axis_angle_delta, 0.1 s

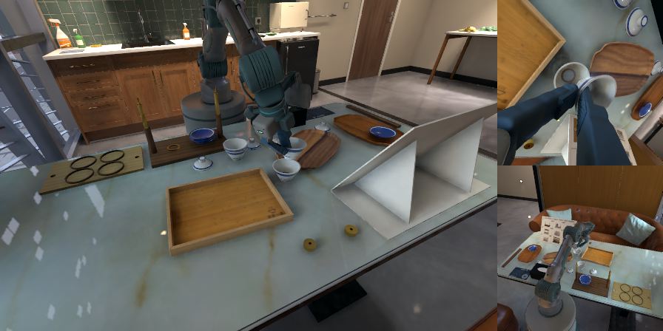R 653 -237 858, 0 41 -91, 0 91 41, 5. Base. Camera 988 -703 1187, -60 57 -56, 71 71 -3

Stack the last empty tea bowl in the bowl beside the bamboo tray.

position: -0.5 -1.8 0.0; rotation: -1.00 -0.08 0.01 0.6; gripper: 0.0
base: 0.0 0.0 0.0
